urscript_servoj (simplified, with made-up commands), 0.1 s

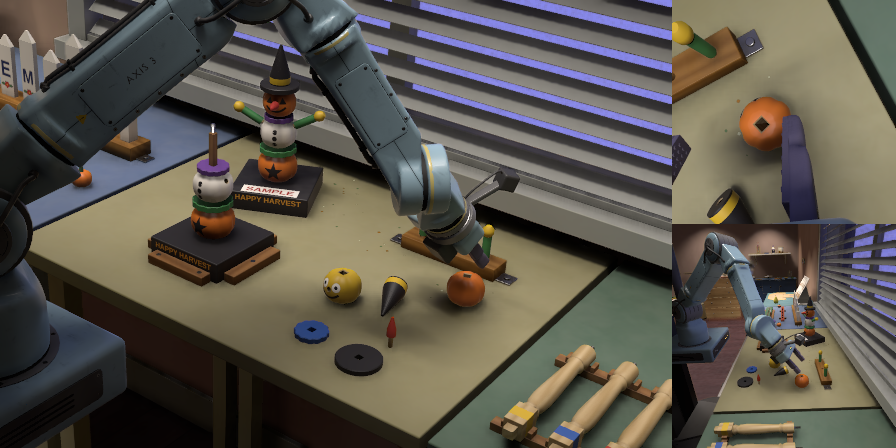R joints 30 46 -13 102 99 27 55, 587 -363 87, 62 -17 -77, -28 -96 -1, 71. Torso joints 485. Camera -616 -949 817, 73 50 -46, 58 -81 5
servoj([0.5250, 0.8019, -0.2255, 1.7753, 1.7246, 0.4640, 0.9601])
rq_move(2)
set_torso([0.485])

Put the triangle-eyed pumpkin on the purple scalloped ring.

servoj([0.5054, 0.8281, -0.2526, 1.7552, 1.8187, 0.4414, 0.9481])
rq_move(0)
